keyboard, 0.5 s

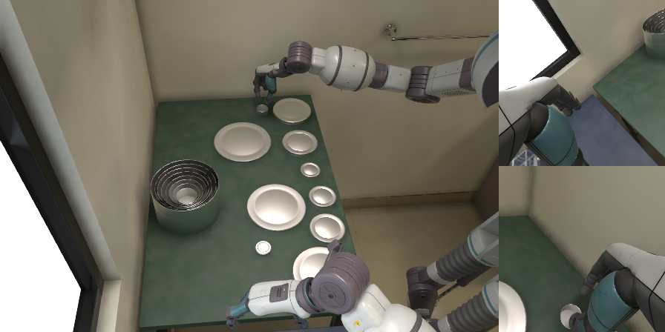R 55 1058 1369, -15 99 -9, -56 -1 83, 19, tips 21 31 153, 23 86 155, 9 54 93. L 46 928 428, -1 100 1, 100 1 -10, 119, tips 21 14 152, 30 -130 154, 5 -130 155. Base. Camera 1141, 0 72 69, 100 0 0

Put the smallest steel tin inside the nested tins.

R> d3 f22 s3
